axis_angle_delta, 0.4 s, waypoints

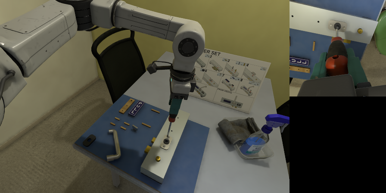R 550 -407 1042, 0 0 -100, -99 13 0, 32. Base. Camera 165 -265 1415, 76 -8 -65, -5 -100 6

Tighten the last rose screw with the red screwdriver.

position: 0.2 -0.6 -0.1; rotation: 0.00 0.00 1.00 52.2; gripper: 2.2
base: 0.0 0.0 0.0
